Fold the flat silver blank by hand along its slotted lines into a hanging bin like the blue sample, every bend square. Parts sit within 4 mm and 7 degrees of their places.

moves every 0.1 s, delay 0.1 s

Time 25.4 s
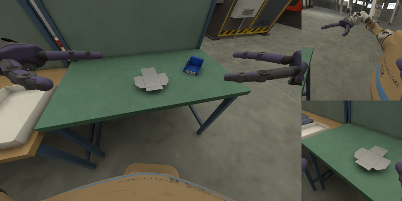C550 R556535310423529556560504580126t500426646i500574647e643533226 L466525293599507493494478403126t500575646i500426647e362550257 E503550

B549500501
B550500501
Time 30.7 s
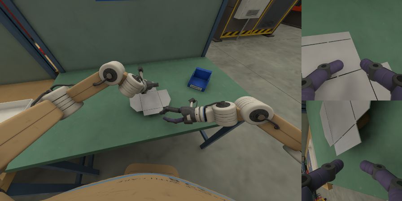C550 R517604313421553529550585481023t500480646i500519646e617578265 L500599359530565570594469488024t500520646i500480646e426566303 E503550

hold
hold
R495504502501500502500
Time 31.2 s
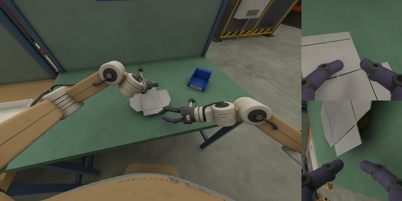C550 R515605314419551530548586482023t500480646i500520646e617579265 L500599359530565570594469488024t500520646i500480646e426566303 E503550

R484508510503501506500t500505500i500496500
R483505511502501504500t500505500i500496500
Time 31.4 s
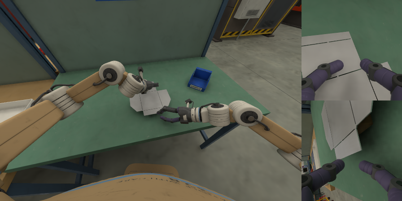C550 R513608317417547530544588483018t500483645i500517646e615582264 L500599359530565570594469488024t500520646i500480646e426566303 E503550

R484502510502500503500t500503501i500497501
R486499509501500503500t500505500i500496500
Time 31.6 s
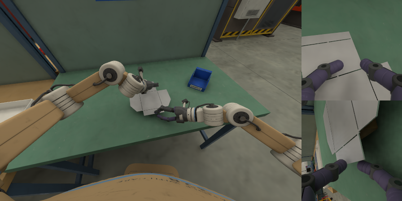C550 R509608319416545531542589484013t500485646i500515646e612585264 L500599359530565570594469488024t500520646i500480646e426566303 E503550

R489499507t500505500i500496500
R493499504501501501500t500505500i500496500
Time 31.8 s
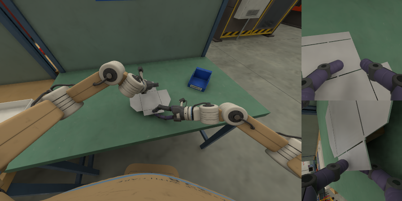C550 R506609321415543531540590485008t500488646i500513646e609586265 L500599359530565570594469488024t500520646i500480646e426566303 E503550

Rt500505500i500496500
Rt500499500i500496500
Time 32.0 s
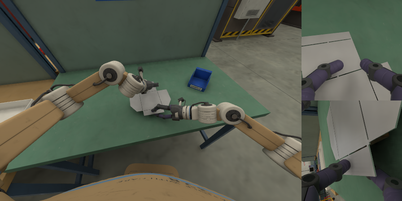C550 R505609322415542532540591485004t500490646i500511646e608586266 L500599359530565570594469488024t500520646i500480646e426566303 E503550

Ri500496500
Ri500496500
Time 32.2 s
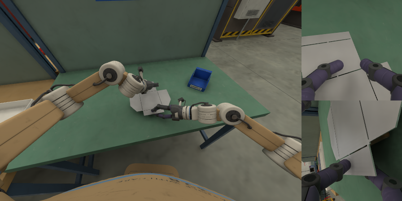C550 R505609322415542532539591485002t500490647i500508646e608587266 L500599359530565570594469488024t500520646i500480646e426566303 E503550

Rt500504499i500497499
R500498496t500511496i500489495
R501498491500499500500t500516493i500482490 L499499499
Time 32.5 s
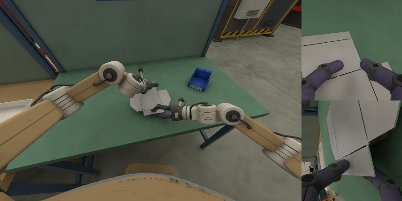C550 R506609322415542532539591485001t500489646i500507646e608587266 L500599359530565570594469488024t500520646i500480646e426566303 E503550

R503499484t500516492i500479488 L500501499
R504499477500499500500t500516492i500478487 L500503499
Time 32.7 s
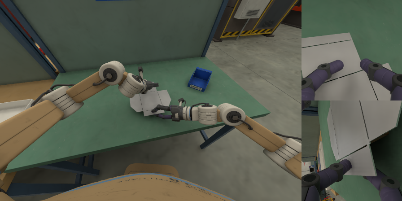C550 R506609321415542532539591486000t500492646i500506646e609587265 L500599359530565570594469488024t500520646i500480646e426566303 E503550

R505499473 L499504499
R505499472500499500500t500515493 L499504499
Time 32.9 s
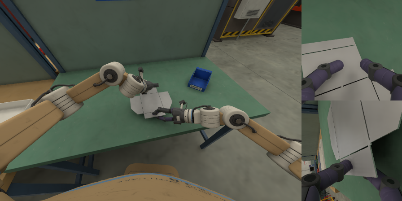C550 R507608316415542531539591486000t500493645i500506646e611587262 L501600359530565570594469488024t500520646i500480646e426566303 E503550

R505499473 L499504499
R505499475500498500500 L499504500
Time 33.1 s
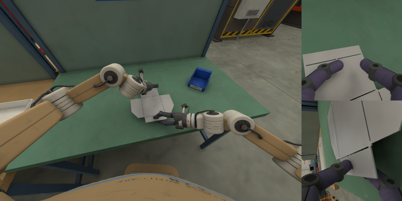C550 R508608311415542531539591486000t500493645i500506646e613587259 L500601359530565570594469488024t500520646i500480646e425567302 E503550

R503499481
R501499488 L499500499
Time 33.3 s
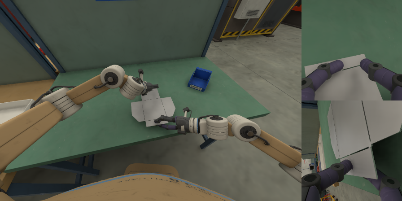C550 R509609306414542530539591486000t500493645i500506646e616587255 L500602360530565570594469488024t500520646i500480646e425567302 E503550

hold
R500499497
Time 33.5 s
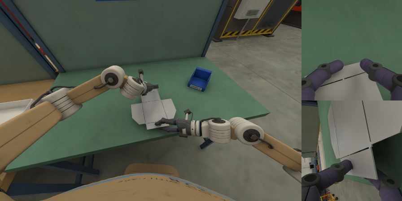C550 R509609303414542530539591487000t500493645i500506646e616587254 L500602360530565570594469488024t500520646i500480646e424567302 E503550

hold
hold
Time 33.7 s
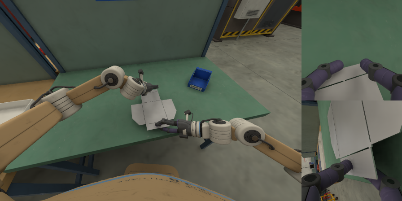C550 R510609303414542530539591487000t500493645i500506646e617587254 L500603360530565570594469488024t500520646i500480646e424567302 E503550

R499499499
hold
hold
R499500499
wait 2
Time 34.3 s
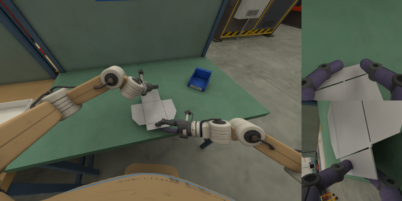C550 R509609303414542530539591487000t500493645i500506646e617587254 L500602360530565570594469488024t500520646i500480646e424567302 E503550

hold
L502505499
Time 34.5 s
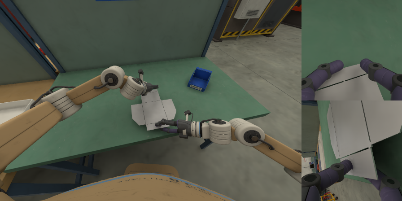C550 R509609303414542530539591487000t500493645i500506646e617587253 L500602360530565570594469488024t500520646i500480646e424567302 E503550

L504511498500501500500
L503512498499501500500
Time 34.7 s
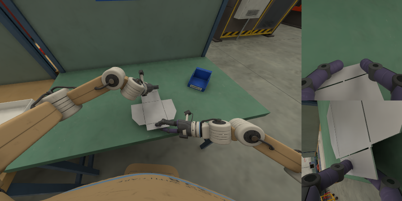C550 R509609303414541530539591487000t500493645i500506646e617587253 L501604360530565570594469488024t500520646i500480646e424567302 E503550

L500511499497501500500
L500513498496502499500
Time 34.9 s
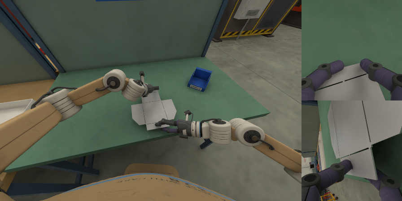C550 R510609303414541530539591487000t500493645i500506646e617587254 L501605360530565570594469488022t500520646i500482645e424568302 E503550

L501514497495503499500i500496503
L501513496493503498500i500495503
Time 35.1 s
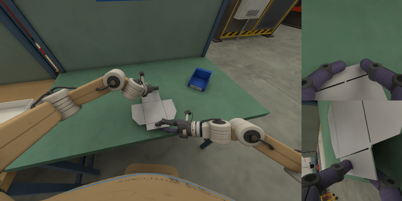C550 R510609303414541530539591487000t500493645i500506646e617587254 L501607361531567568594468488020t500520646i500484644e424568303 E503550

L502510496491504496500i500493504
L501508496488504494500
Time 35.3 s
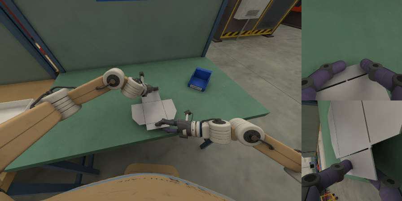C550 R510609303414541530539591487000t500493645i500506646e617587254 L501608361533569564594467488020t500520646i500484645e424567303 E503550

L500508495486504493500i500493504e499502499
L500507494484504492500i500493503
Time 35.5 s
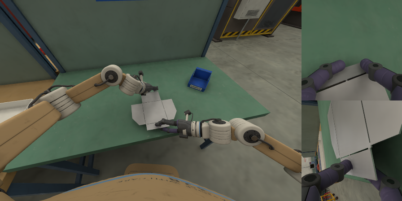C550 R509609303414541530539591487000t500493645i500506646e617587254 L501608360537573557592463488021t500520646i500483646e423567303 E503550

L500507493483504491500i500492502
L500507493483504490500i500492502
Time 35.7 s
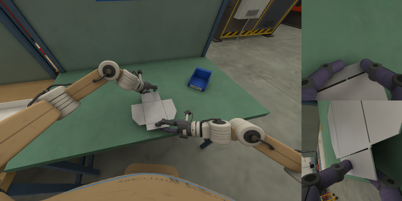C550 R509609303414541530539591487000t500493645i500506646e617587254 L501609360542577548590457490022t500520646i500482647e423566303 E503550

L500506491483504490500
L500505490482504490500
